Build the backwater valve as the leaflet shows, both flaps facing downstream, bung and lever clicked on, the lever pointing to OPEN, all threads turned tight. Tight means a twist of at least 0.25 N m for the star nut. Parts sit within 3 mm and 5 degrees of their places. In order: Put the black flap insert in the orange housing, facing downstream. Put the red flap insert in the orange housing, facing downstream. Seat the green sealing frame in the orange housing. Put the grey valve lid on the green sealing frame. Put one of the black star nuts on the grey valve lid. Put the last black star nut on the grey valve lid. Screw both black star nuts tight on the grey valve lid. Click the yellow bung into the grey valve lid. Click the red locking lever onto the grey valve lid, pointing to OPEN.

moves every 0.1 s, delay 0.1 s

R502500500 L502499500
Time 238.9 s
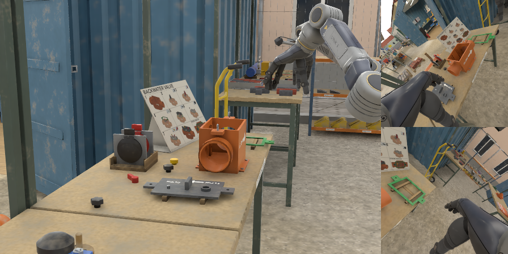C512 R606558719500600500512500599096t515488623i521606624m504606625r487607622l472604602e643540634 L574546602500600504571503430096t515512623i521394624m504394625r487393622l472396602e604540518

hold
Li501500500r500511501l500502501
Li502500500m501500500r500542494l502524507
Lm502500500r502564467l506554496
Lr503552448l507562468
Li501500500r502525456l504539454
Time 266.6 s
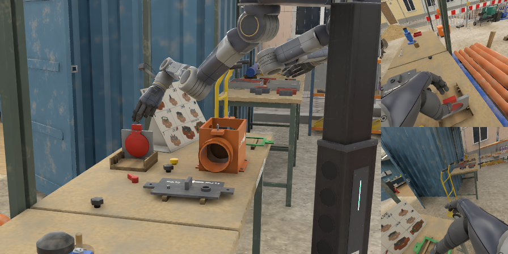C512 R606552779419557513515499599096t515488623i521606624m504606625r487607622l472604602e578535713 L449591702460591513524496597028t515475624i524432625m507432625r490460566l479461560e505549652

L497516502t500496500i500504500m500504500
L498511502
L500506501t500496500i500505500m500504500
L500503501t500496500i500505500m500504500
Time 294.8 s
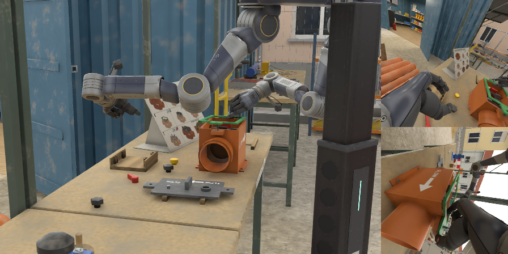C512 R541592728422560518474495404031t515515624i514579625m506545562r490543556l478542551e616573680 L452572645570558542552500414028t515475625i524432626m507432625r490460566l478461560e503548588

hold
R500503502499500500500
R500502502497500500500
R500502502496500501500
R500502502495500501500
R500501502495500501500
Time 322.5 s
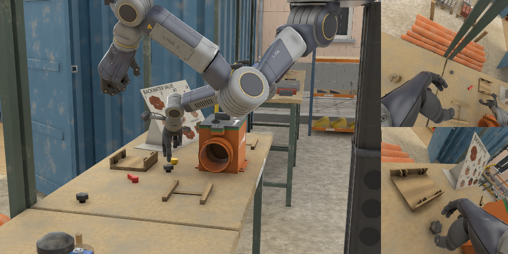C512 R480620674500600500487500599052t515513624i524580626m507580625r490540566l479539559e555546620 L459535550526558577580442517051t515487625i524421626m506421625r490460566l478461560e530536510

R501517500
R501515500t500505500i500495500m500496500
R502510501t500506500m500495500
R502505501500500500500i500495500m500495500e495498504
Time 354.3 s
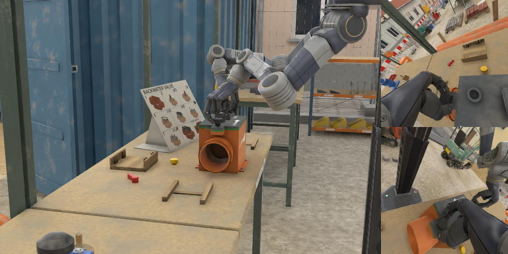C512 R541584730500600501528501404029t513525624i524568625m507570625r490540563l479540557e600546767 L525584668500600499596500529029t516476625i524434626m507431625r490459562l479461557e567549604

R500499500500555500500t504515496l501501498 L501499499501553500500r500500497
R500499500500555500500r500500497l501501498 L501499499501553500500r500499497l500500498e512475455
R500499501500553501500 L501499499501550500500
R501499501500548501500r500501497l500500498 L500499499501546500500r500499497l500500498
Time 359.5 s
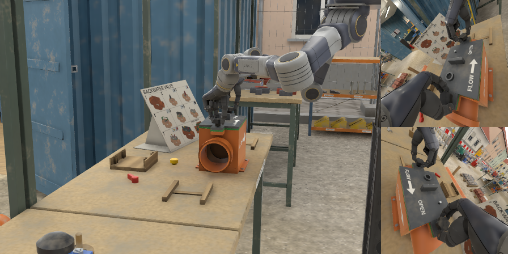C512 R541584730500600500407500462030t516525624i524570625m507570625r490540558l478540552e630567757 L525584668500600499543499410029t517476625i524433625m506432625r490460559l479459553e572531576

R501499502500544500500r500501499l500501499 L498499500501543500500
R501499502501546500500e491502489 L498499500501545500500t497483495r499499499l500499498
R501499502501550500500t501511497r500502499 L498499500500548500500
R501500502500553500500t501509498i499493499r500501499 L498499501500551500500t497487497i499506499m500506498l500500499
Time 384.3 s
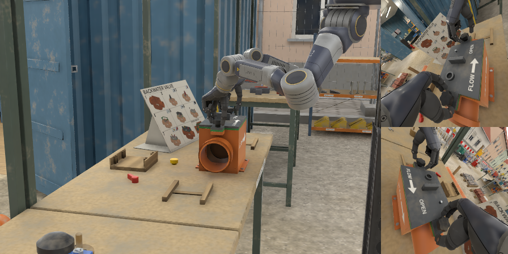C512 R541584730500600501416501446046t515516624i524577625m506578625r490540566l478540559e631564764 L525584668501600500557499418046t515484624i523423626m507423625r490460565l479461560e578544580

R501499500499449500500 L500500500500450501500
R501499500500447500500 L500500500499448501500
R500499500500446500500 L500500499499447500500e488516542
R500499499499446500500t500502500i500499500m500498500 L501501499499447500500t500498500i500502500m500502500
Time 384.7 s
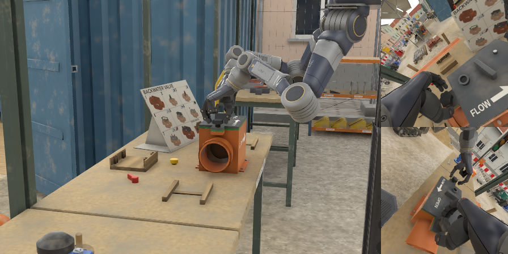C512 R542584730500600501479501402046t515516624i524577625m506578625r490540566l479539559e618552774 L525584669500600501598500481046t515484624i523423626m507423625r490460566l479461560e581555591

R500499499499446500500t500505500i500495500m500495500 L501501499499447500500t500495500i500505500m500505500e479503548
R501499499500447500500m500495500 L502500499499448499500i500505500m500505500
R501498499500463501500t500505500i500495500m500495500 L502499499499463499500t500496500i500505500m500505500
R502499499500485501500t500504500i500496500m500495500e487489495 L503500499499485500500t499496500i500506500m500505500
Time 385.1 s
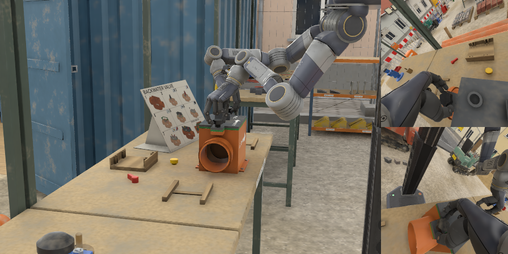C512 R541584730500600500555500416038t515520624i524573625m506573625r490540566l479539559e597539771 L524584669500600501584500555037t516479624i523427626m507427625r490460566l479461560e574558611

R503499500500497500500t500504500i500496500m500495500 L502500499499497500500i500506500m500505500
Rt499499500i500496500m500495500 Lt499500500i500506500m500506500
R501500499500501500500i500496500m500499500 Lt500498499i500502499m499502499
R501500499501513500500i500496500 L502500500500513500500t501487497i499506498m499507497r500500498l500500498
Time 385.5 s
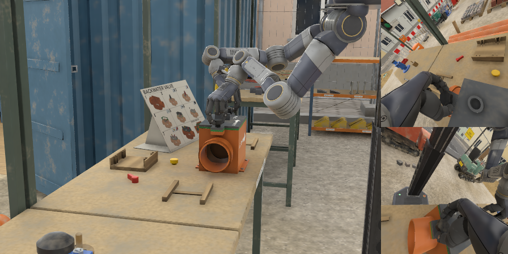C512 R541584730500600499560500420033t515520625i524568625m506569626r490540566l479539559e595536770 L524584668500600500579500561032t515478624i524432626m507431626r490460566l479461560e573557615

R501500500501529500500i500495500 L502500500500530500500t502474493i499512497m499512495r500500497e507500473
R502499500500538501500t501509498i499498499m500495498 L502499499500538500500t503465488i498517495m500517493l501500497
R501499500500540501500t502520496i499493498m500489497r500500497l500500498 L502499499500540500500t502466488i498516495r500500497l501499497
R500500500500540500500t503530491i498488496m499484494e534520507 L501499499500541500500t501466487i497517494m499518493r500500497e513495465
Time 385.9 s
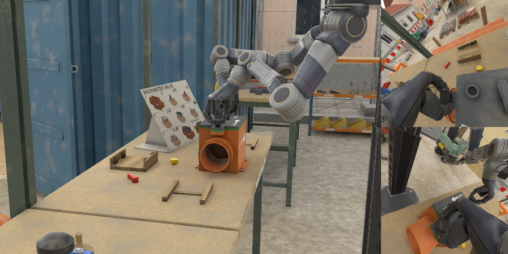C512 R542584730500600500520500402030t515522624i524565625m506570626r490540566l479539559e603542773 L525584668500600500598500520027t517475624i524434625m506431625r490460563l479461557e576558605

R500499500500541500500t503533488i498484494m499480491r500500497l501500497 L500499499500541500500m499519493r500500497l501500498
R500499500500541500500m499479491r500500497 L500499499500540500500r500500497l500500498
R499499501500540501500t503532488i497483494m499478491r500500497l501501498 L500499498500540500500l500500498e503483470
R499499502500540501500r500500497l500500498 L499499498500541500500r500499497l500500498
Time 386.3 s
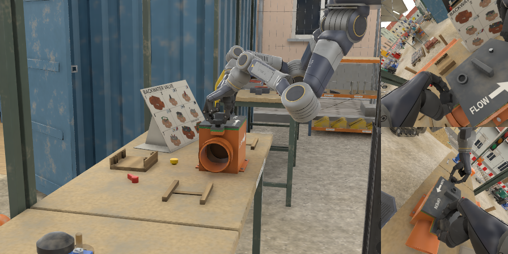C512 R542584729500600500460500409026t515526624i524564625m506570626r490540562l479539556e619552774 L525584669500600500591500460027t517475624i524434625m506432625r490460560l479460554e581555591

R500499502501541500500r500500497l500500498 L499499498500541500500
R500499503501541500500 L499499499501540500500t499466486l500499498
R500499504501541500500m500477490r500501497l500501498 L498499499501540500500
R500499505501542500500e510515479 L498499499500540500500r499499499
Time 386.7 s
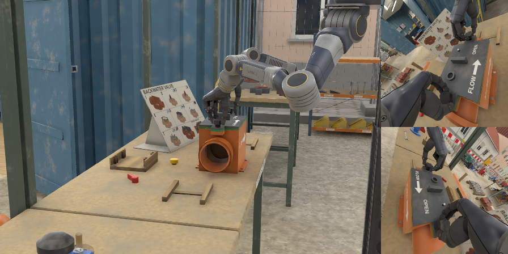C512 R541584729500600499414500448026t512526624i524564625m506571626r491540559l479540554e630561768 L525584668501600500551500414027t518475624i524434625m506432625r490459557l479460552e579545581

R500499506501542500500e504512479 L498499500500540501500
R501499506501542500500t510531489i497486495m498475490r499501499l500501498e497510480 L497499500500541501500
R501499507501542499500 L497499500500541500500t497466487r500499499l500499499
R502499508501542499500t514530489m496474489r499501499 L498499501500541500500
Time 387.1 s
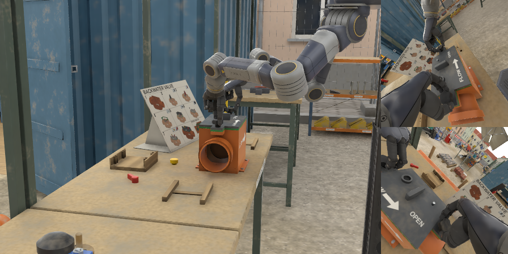C512 R541584728499600498400499507024t507528623i524562624m509572626r490541557l479541552e632567758 L525585668500600500491500400027t520474624i524433625m506432625r490458557l478459552e570538583

R503499509502543499500t516530489m496473489r500501499 L498499501500541501500t494467487i498519494r500499499
R504500510502544499500 L499499501500541501500e473483532
R505499510501543498500t511530488m497476491r500501499 L499499502500540500500t491468487
R507499510501532498500 L500498502499529500500
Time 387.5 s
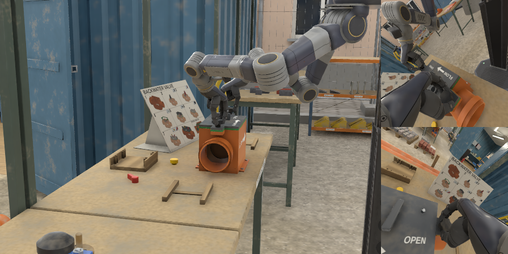C512 R540584727498600499422500562023t505528623i525560624m510573627r490542556l478541551e623568752 L525585667500600501436501424026t523473624i524433626m506432625r490457556l478458551e560533594

R508499510502516498500 L500498502499513501500t488469487i497520493
hold
R509499511501505498500 Lt485469487
hold
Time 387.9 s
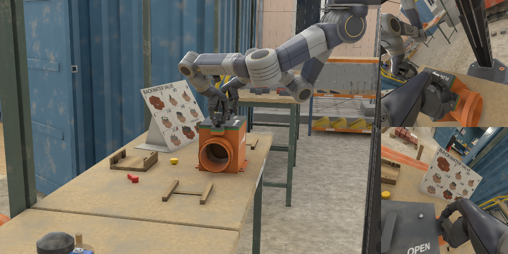C512 R539584727498600499434499575021t501530621i524558624m509573627r490543556l478541551e617567750 L525585668501600500423501436026t524473624i524432626m505432625r490457556l478458551e556530601

L503498502500500500500
Lt483469487
hold
hold
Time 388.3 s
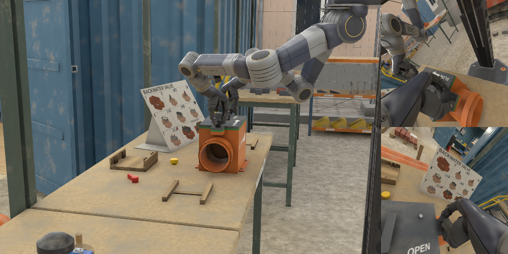C512 R539584727498600499434499575021t500530621i524558624m509573627r490543556l478541551e618567750 L525585667501600501424501435026t523473624i524433626m505432626r490457556l478458551e556531600

hold
L503498503500500500500
hold
L503498503
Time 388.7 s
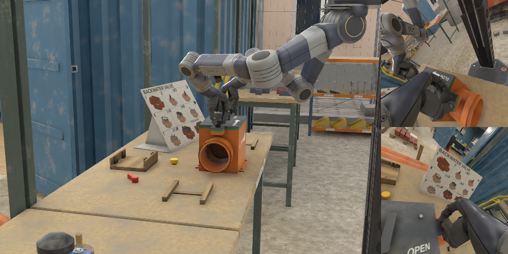C512 R539584727498600499434499575021t501530621i524558624m509573627r490543556l478541551e618567750 L525585667501600501425502434026t522474624i524433625m505432626r490457556l478458551e556531600

hold
Rt510518496i498494498m497485496 L502498503499502501500t494480494i498511497m501512496
R510499512t502503500i500499500m499497500 L501498503499504501500t498497500i500502500m500502500
Rt500499500i500501500m500501500 L500499503499504501500t500501500i500499500m500499500
Rt500497500i499502500m500502500 L500499503499503501500t498502500i500498500m500497500
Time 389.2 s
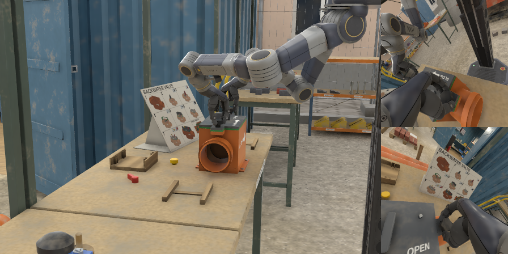C512 R539584727498600499434499575023t501529622i526559624m510575628r490543556l478541551e618567750 L525584668501600501424501435028t524474624i525432626m505431626r490457556l478458551e556531600

Rt500496499i499503499m500502499 Lt497504500i500497500m500496500
Rt502492501i498508500m499503499r500499501l500499501 Lt497506500i500496500m500494500r500501501l500501501
Rt508489502i498516500m498506498r500497503l501498503 Lt496509500i499492499m501491499r500503503
Rt510491503i497519501m496504498r500498506l500498505 Lt495506500i499493499m501495499r500502506l501502505
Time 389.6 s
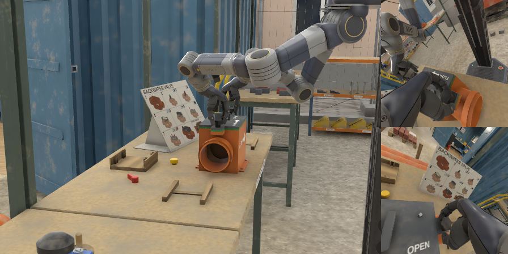C512 R540584727499600498435500576033t502524622i527563624m510580627r490542556l478541551e618567749 L524585667500600500422500437038t521479624i525427626m505426626r490458556l478459551e556530601

Rt510495502i497521501m497502498 Lt495503500i499496499l501501504
Rt507498501i496509500m498497499r500500503l500500502 Li499500500m501501500l501502504
Ri499499500m499494500r500500502l500501503 Lt498500500i500501500r500500502l501502503
Ri500495501r500500502 Lr500500502l501501503
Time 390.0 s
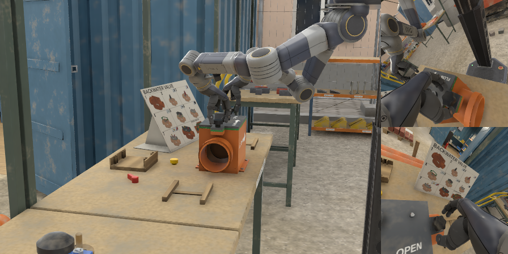C512 R542584731499600499437500578051t513516624i523583625m506582625r490540562l478539556e618567750 L525584669500600500422499437047t516484624i523422625m506422625r490460562l479461556e555530602

Rt501500500r500500502 Lr500500502l500500502
R500499498i500497500r500500502l501500501 L501499498r500500502
R500500498r500500502l501500501 L502498498r500500502l500499501
R500500498r500500502 L502497497r500500502
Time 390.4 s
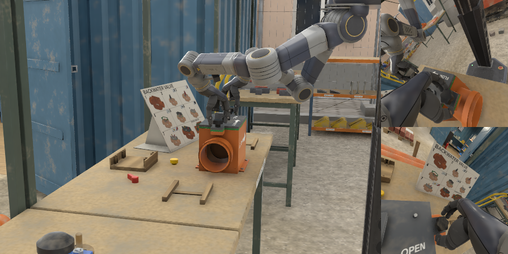C512 R541584729500600500437500578046t514516624i524577625m506577625r490540564l478540558e617566750 L524584668500600500422500437046t515484624i524422625m506423625r490460564l479462558e555530601

Rl500499501 L502498498l500499501
Ll500500501
hold
hold
R501496500 L501496500
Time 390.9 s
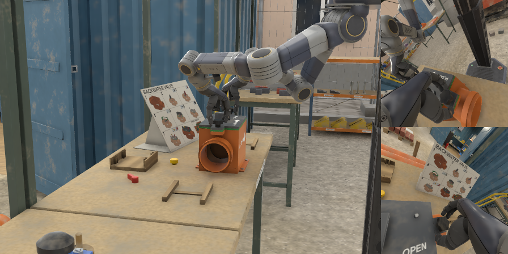C512 R541584729500600500437500578046t514516624i523577625m506577625r490540566l478539559e616566749 L525584667500600500422500437046t515484624i524422625m506423625r490460566l479461560e556530600

R501492500 L501492500
R501487499500499500500 L501487500500499500500
R501482499500496500500 L501483500500496500500t500496500i500504500m500504500
R502479497500489500500 L498480501500490500500t500495500i500509500m500505500
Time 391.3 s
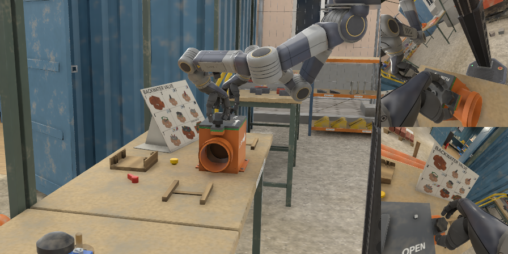C512 R540581729500600500436500577046t514516624i523577625m506577625r490540566l478539559e614565750 L524581667500600500423500437046t515484624i524422625m506423625r490460566l479461560e556529600

R502479495500482500500 L494480502500483500500i500504500m500505500e501494491
R502484494500473500500 L491485502500475500500t500496500i500504500m500505500e505497486
R502490492500466500500 L488491503500468500500t500496500i500503500m500505500e509502483
R503495491500463500500e515500514 L487497503500464500500e511507483
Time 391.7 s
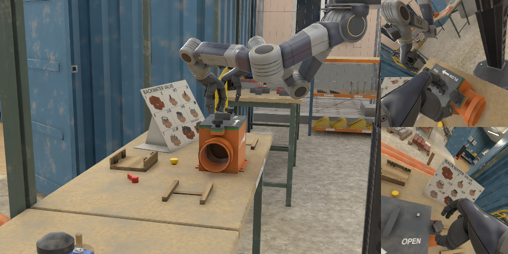C512 R541573727500600500418500557046t514516624i523577625m506577625r490540566l478539559e614564753 L521573667500600500442500419036t515479624i524428625m506428625r490460566l479461560e557527595

R502497490500462500500e514500514 L487502503500463500500i500501500m500501500e513509484
R502498490499462500500e512498513 L486505503500463500500t500488497i499505499m500506498r500500498l500500498e512509486
R502499490499462500500e508496513 L486506503500463500500t500497500i500501500m500502500r500500499l501500500e511507488
R502500491500462500500e504494514 L486506504500463501500t500491498i499505499m500505499r500500498l500500498e509505491
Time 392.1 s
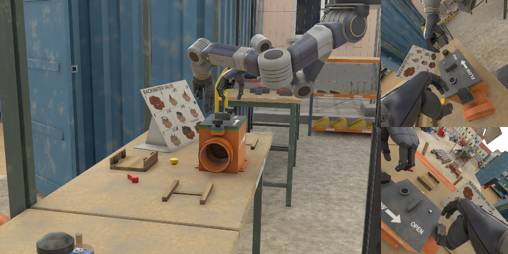C512 R541571722501600500400501502046t514516624i523577625m506577625r490540566l478539559e620564759 L515574669501600499494500400027t515474624i524432625m506432625r490460566l478461559e562530588

R502500491500461500500e498491515 L487507504500463500500t500505502i500498501m500497501r500500501l500500501e506504494
R502500491500461500500e493489514 L487507503500463500500l500500501e503502498
R502500491499462500500e488486513 L486506503500463500500m500496501e499502503
R502500490499462500500 L486506504500462500500
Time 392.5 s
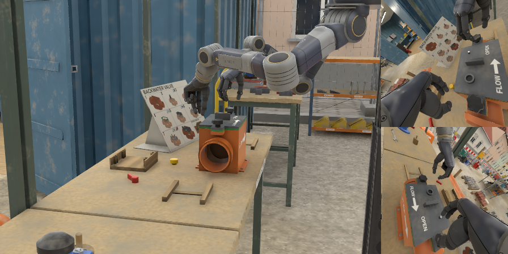C512 R542571718501600501416501446046t514516624i523577625m506577625r490540566l478539559e620560765 L508577670501600500549499413024t515472624i523433625m506433625r490460565l478461559e565532585

R502499490499461501500 L487507504500462501500t500501500
R502499490500461500500 L486507503500463501500
R503500490500462500500 L486506503500463500500e489506525
R503500490499462500500 L486509503500462500500e488505530
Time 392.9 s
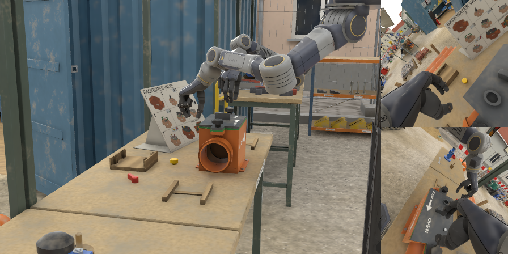C512 R542571714500600501461501408046t514516624i523577625m506577625r490540566l478539559e611552769 L501580672500600500588500453028t515475625i523432626m506432625r490460566l479461560e563535590

R502499491499463500500 L486513502499463500500e488505534
R501499492500468501500 L489515502499469500500
R502500493500475501500 L492516502500475500500
R503500495500483500500 L495512501500483501500
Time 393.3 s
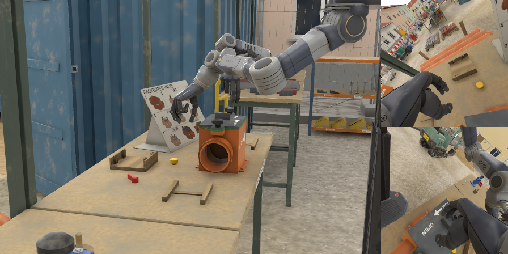C512 R542571710500600500515500401046t514516624i523577625m506577625r490540566l478539559e599544767 L495585673501600500600499504028t515475625i523432626m506432625r490460566l479461560e559537604

R502499497500490500500 L498508500500491501500
L501504500500496500500
R501499499500499500500
hold
